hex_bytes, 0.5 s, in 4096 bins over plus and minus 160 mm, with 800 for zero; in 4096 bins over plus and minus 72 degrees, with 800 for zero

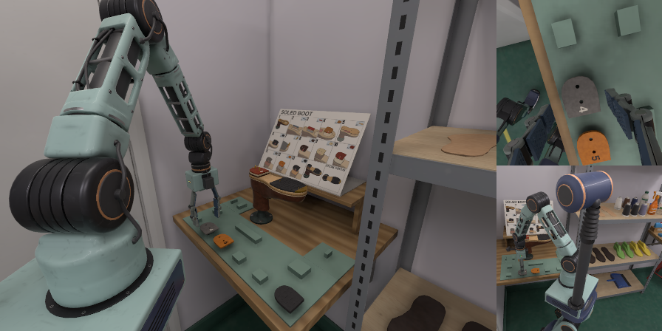R -167 430 710, 0 100 1, 76 -1 65, 76. Base. Camera 1284, -1 32 95, 100 4 0

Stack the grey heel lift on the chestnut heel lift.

7FA8068788027FF80D732800800800
